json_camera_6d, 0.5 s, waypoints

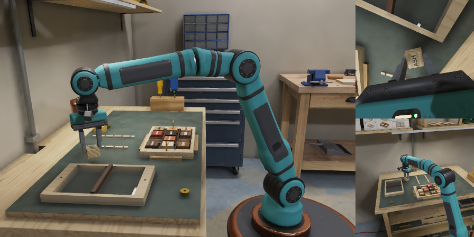R -292 95 1025, 1 95 30, -87 16 -47, 41. Base. Camera 466, -1 -96 -29
{"arm": {"position": [-0.292, 0.095, 1.025], "rotation": [0.497, 0.250, -0.831, -0.867, 0.160, -0.471], "gripper": 0.041}, "base": [0.000, 0.000, 0.000]}

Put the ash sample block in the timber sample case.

{"arm": {"position": [-0.233, 0.053, 1.054], "rotation": [0.949, 0.079, -0.305, -0.314, 0.282, -0.907], "gripper": 0.039}, "base": [0.000, 0.000, 0.000]}
